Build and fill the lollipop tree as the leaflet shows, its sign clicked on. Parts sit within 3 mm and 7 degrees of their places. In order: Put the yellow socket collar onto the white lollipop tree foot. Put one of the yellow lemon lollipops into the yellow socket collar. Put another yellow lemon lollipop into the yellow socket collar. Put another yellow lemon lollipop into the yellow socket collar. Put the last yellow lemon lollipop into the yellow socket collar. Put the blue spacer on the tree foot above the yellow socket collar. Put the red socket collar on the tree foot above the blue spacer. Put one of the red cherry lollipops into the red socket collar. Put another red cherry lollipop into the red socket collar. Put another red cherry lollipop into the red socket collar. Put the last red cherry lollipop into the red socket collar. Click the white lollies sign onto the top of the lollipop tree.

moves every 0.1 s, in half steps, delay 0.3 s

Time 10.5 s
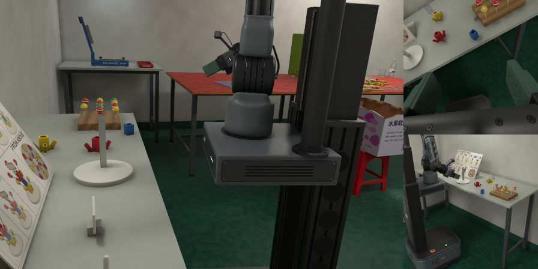C518 R504541562414551494502514599094e540456505

hold
B497500496
B488500487
B476501473
B464501459
B453502448
R504500500 B445503440
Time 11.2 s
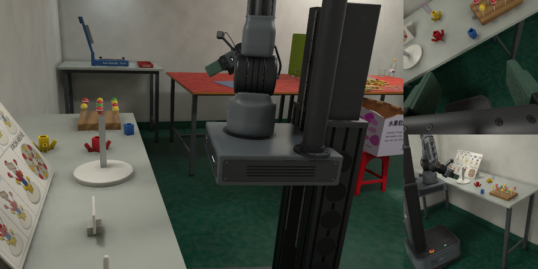C518 R511541564414551497505514599094e545456506

B440504433
B436504430
R500498500 B433504429
R502498500 B434504429
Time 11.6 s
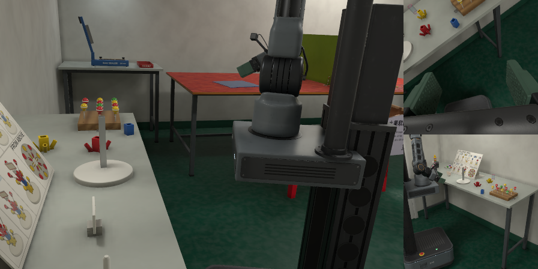C518 R548541570415551512522514596094e570456508

B438504432
B444504439
B451503448
B462502460
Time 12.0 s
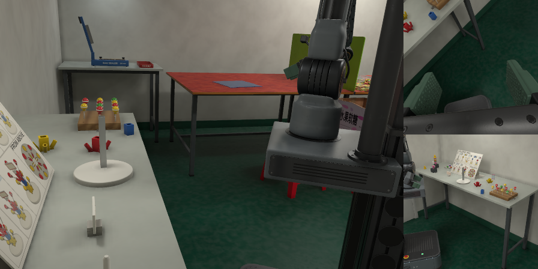C518 R598541569420551532544514589094e602456503

B473501472
B484501484
R496500500 B496501495
B509501500
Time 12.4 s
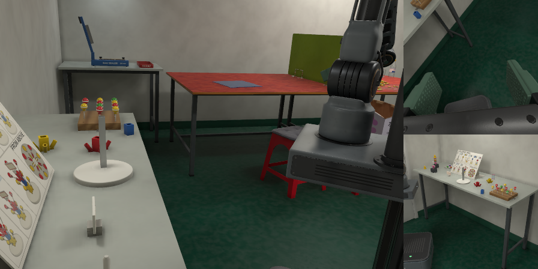C518 R621541564424551540553514583094e620456497

B520501501
B530500499
B540500498
B549500498
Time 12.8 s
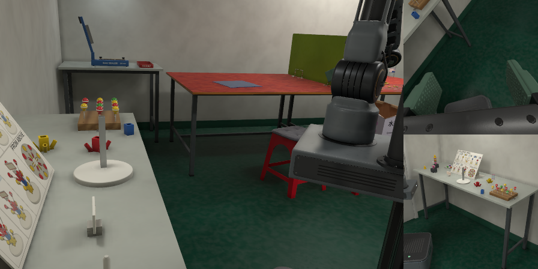C518 R618541565424551540553514583094e618456498

B556500500
B562500501
B566500502
B569500503
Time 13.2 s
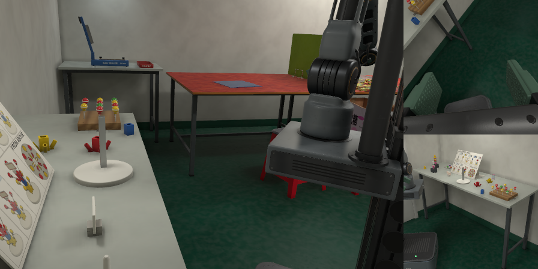C518 R600541573424551540553514583094e600456507

B570500504
B568500504
B565500504
B560500503
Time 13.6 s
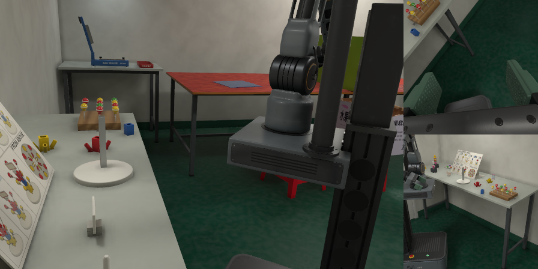C518 R573541586423551539553514584094e574456519

R500500500 B553500503
B545500503
B537500503
B527500502
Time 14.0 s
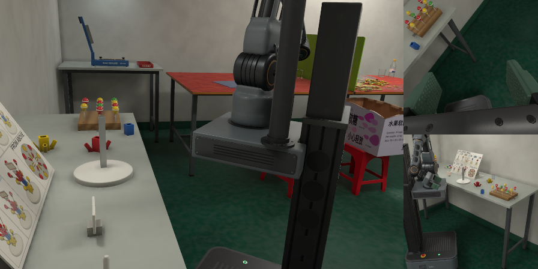C518 R547541598423551539552514584094e551456530

B516500501
hold
hold
hold
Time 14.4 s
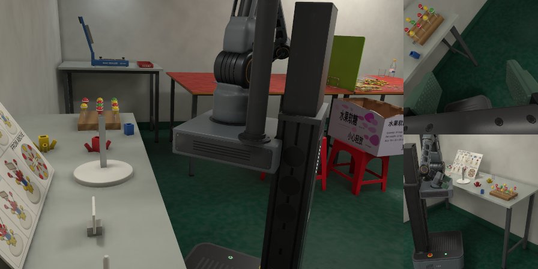C518 R537541602423551538552514585094e539456535

hold
hold
hold
R490502504500496500460 B500500500
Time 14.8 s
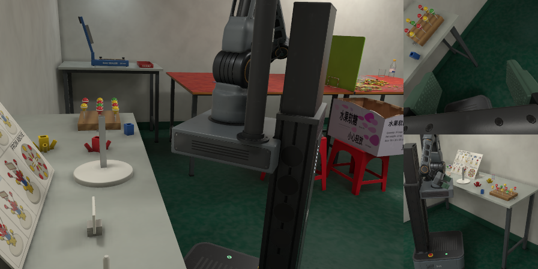C518 R538541602423551538552514584094e539456535

R476504507500492498460
R452506513500488498460
R430508518500482496460
R405512524498474496460
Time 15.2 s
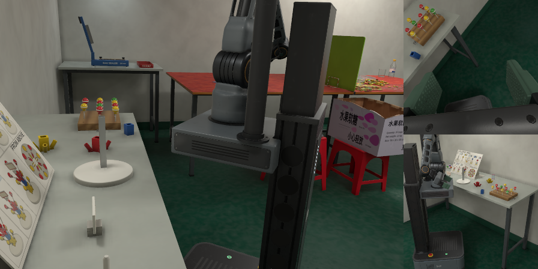C518 R535541602422551536549514586090e539456535

R385516529498470494466
R371518525500470494500
R370518519500472494500
R366520507500472492500
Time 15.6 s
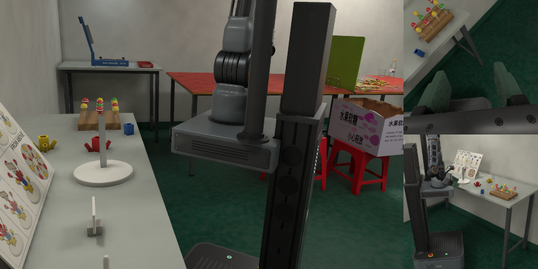C518 R516544607419554522534514593054e536457541

R364522499502474492500
R364524485502476492500
R371524475502476492500
R373524461502478492500
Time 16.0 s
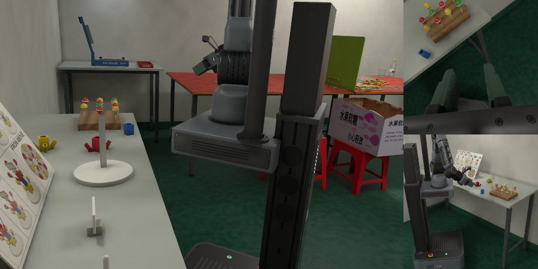C518 R487548610419559505515512598038e528458547

R377524449502478492500
R381524435502478492500
R390524426504480492500
R394524414504480492500
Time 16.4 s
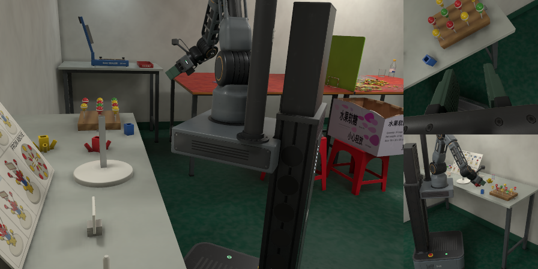C518 R457554600424564491497510599038e518460550

R402524406504478492500
R408524400504478492500
R414524396504480492500
R418522390504480492500
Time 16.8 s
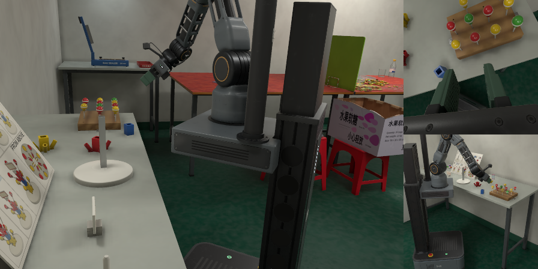C518 R435559582430569482482507598038e507461547

R420522390506480494500
R420524390506480494500
R420524390504482494500
R422522390504484494500
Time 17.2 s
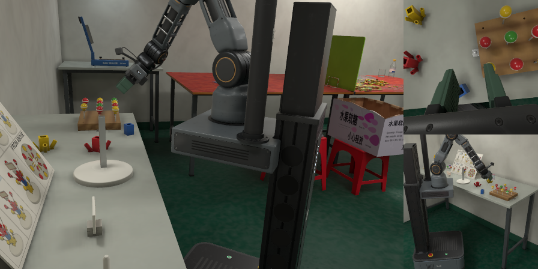C518 R420563562436573476470505595038e497463542

R422522390506484494500
R420522390506486494500
R418524392506488494500
R420522394506490494500
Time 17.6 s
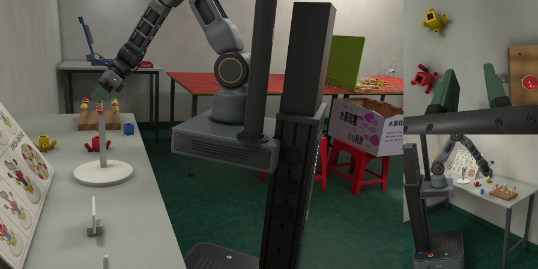C518 R401569535444577471457503590038e486467534

R424522398506490494500
R434526413506492496500
R449530433504496498500
R471530461
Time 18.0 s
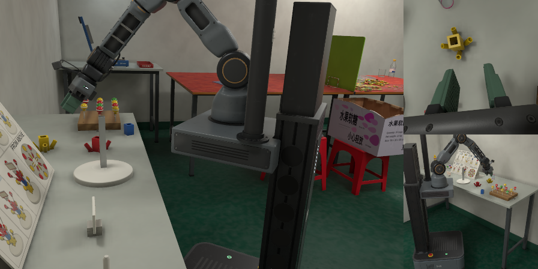C518 R386573515449581470451501587038e474476525

R488526486500500500500
R496516500
hold
hold
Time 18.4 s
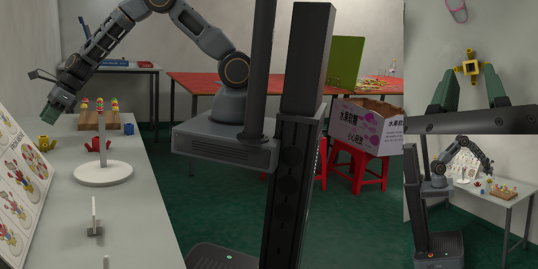C518 R379579506451582471449500586038e467482520

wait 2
R500508498
R498518496
R496532492
R494540490500502500500
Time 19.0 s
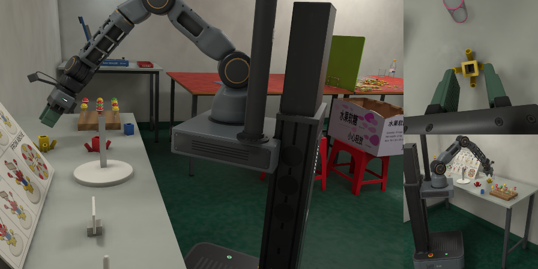C518 R379580506450582471450500586038e467483520

R496546492
R498544496
R500534498
R500522500
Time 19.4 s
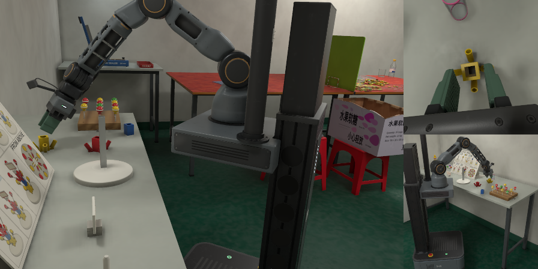C518 R378587504450582471450500587038e463488519

R500510500
hold
hold
R500500500500500500486
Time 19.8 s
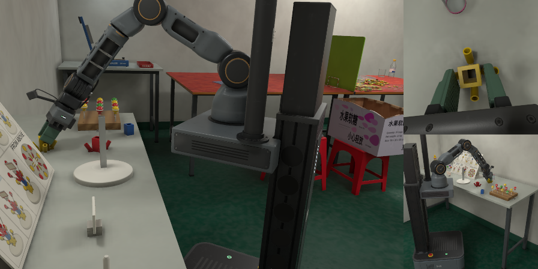C518 R378594504450582471450500587038e461491519

R500500500
hold
hold
hold
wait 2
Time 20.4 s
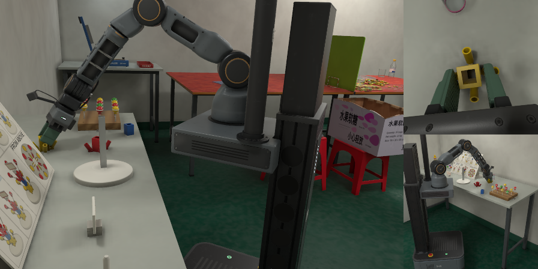C518 R378594504450582471450500587028e461491519

R500500500500500500495
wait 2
R500490500
R502476500500498500500
R512458494500492500500
R526448485500484500500
R545444473500472500500
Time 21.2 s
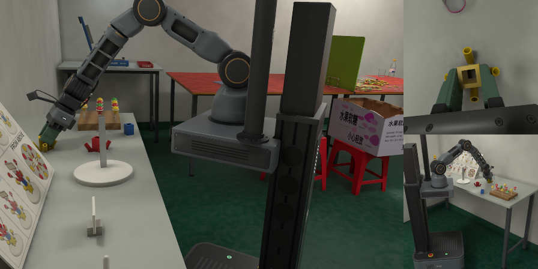C518 R378592504450582471450500586028e462490519

R561446463500462500500
R571448460498456500500
R575448458498452500500
R575448460500452498500
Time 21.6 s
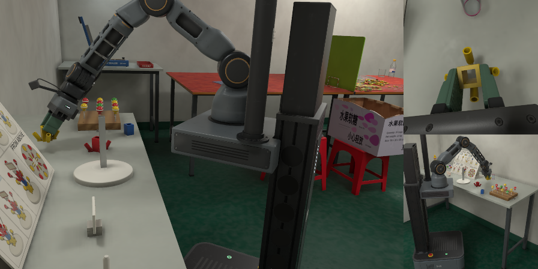C518 R386580499456582463435499576028e469480519

R573448460500452498500
R573450460500452500500
R573450460498452500500
R573450462498452498500
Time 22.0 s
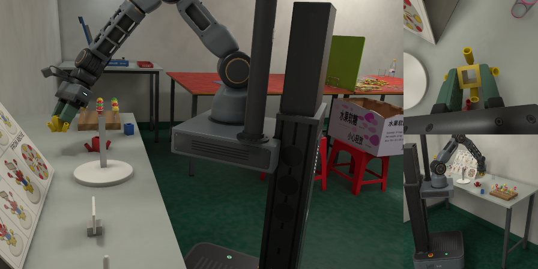C518 R400571491469582452415500553028e479471518

R569452464500452498500
R569452464500452500500
R569452464498452500500
R569452466498452498500
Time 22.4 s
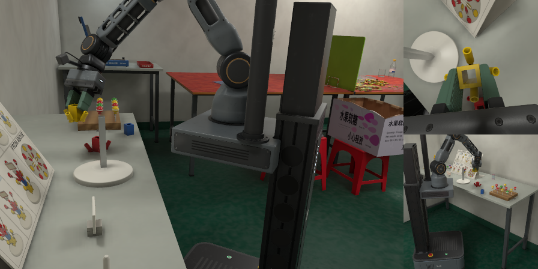C518 R415560483488582444402500521028e488465516

R565456469500454498500
R557466471500458500500
R549480477498464500500
R530500485498476498500
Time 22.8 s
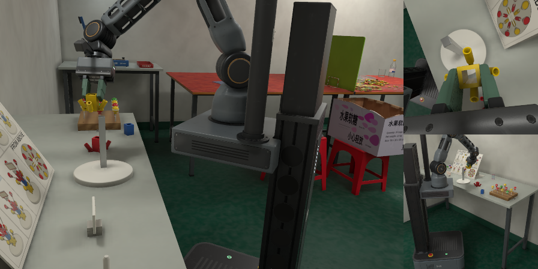C518 R430550475507582443401500487028e496461515

R514512492500488500500
hold
R502504500
hold
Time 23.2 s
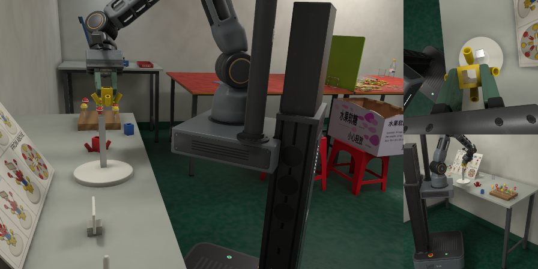C518 R439547471520582446406500465028e498460513

hold
hold
R498500498
R498502494
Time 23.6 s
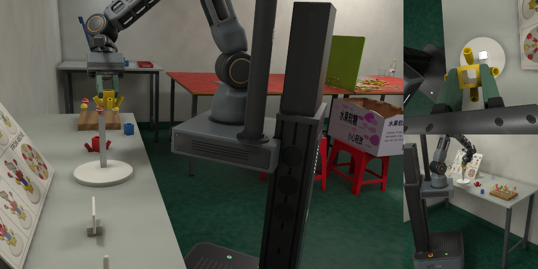C518 R439548471520582446406500465028e498460513

R496504490
R496502490
R496502490
R498502490
R498504490
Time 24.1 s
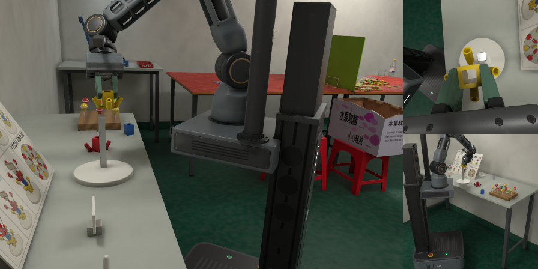C518 R438549469520582446406500465028e497461513

R496504490
R496502490
R496502490
R498504490
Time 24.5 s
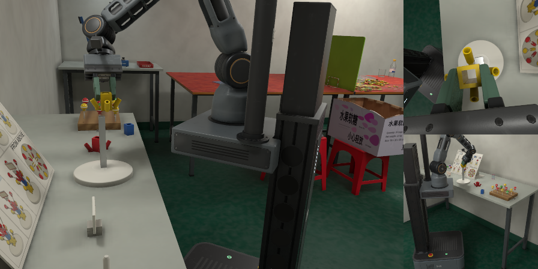C518 R438550467520582446406500465028e496461512

R498504490
R496502490
R496502490
R496504490502502502500
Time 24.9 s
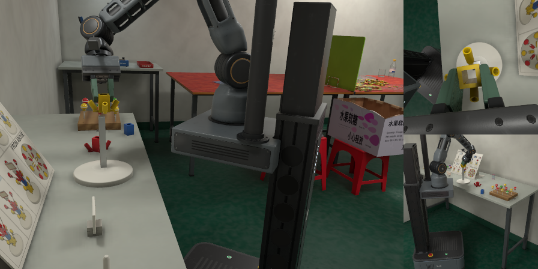C518 R437551465520582446406500465028e494462511

R498506492
R498506494500500500500
R498508496
R500510498
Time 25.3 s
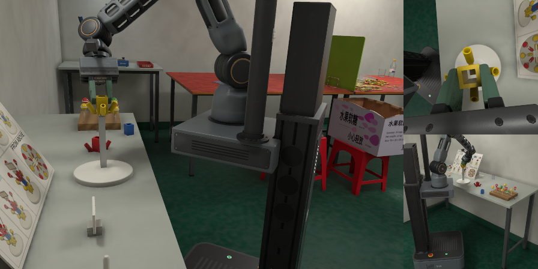C518 R436551463519583447406499466028e494462510

R502512500
R500510500
R500510500
R500506500
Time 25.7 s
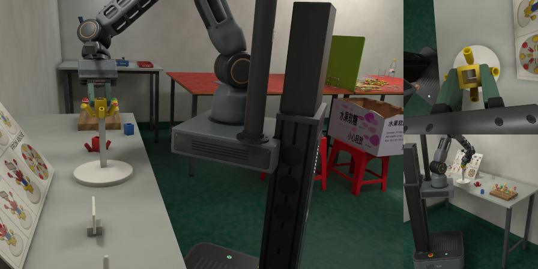C518 R436553462519582447406499465028e492463509

hold
hold
R500510500
R500524500
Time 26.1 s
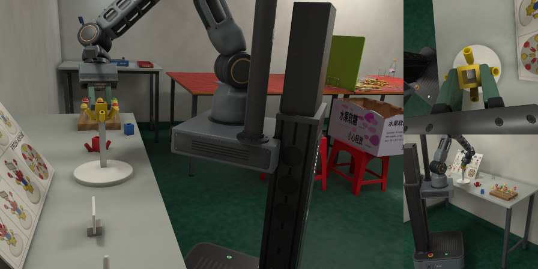C518 R436555462519582447406499465028e492463509

R500544500
R500558500
R500568502
R500570502
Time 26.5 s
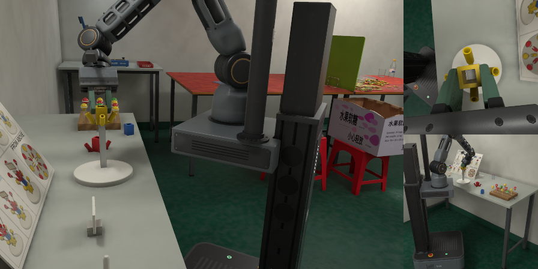C518 R436562462519582447406499465028e489465508

R500570500
R500570500
R500564500
R500556502
